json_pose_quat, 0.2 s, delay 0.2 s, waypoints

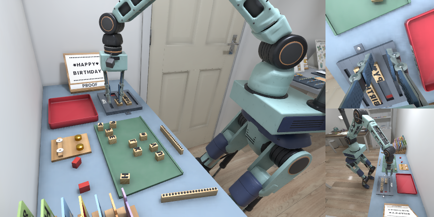R 580 -167 76, 0 1 -100, 98 18 0, 30. Base. Camera 546 547 427, -21 -85 -48, -98 19 9
{"arm": {"position": [0.580, -0.167, 0.076], "rotation": [0.002, -0.641, -0.768, -0.003], "gripper": 0.030}, "base": [0.000, 0.000, 0.000]}

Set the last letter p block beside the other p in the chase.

{"arm": {"position": [0.586, -0.061, 0.072], "rotation": [0.005, -0.696, -0.718, -0.002]}, "base": [0.000, -0.001, 0.000]}
